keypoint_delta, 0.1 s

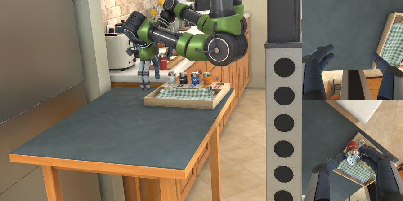R 23 357 1865, -1 100 0, 95 0 33, 30, tips 0 -24 145, 12 24 147, -12 23 146. L -30 363 1451, 3 100 8, 41 -8 91, 92, tips 0 55 146, 12 -53 147, -12 -54 147. Base. Camera 525, -3 29 96, 100 9 0

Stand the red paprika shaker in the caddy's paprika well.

R550495484516500504487499495t500512496i500489497m500491498 L500500500502499504499500496t500500500i500500500m500500500 B500500500
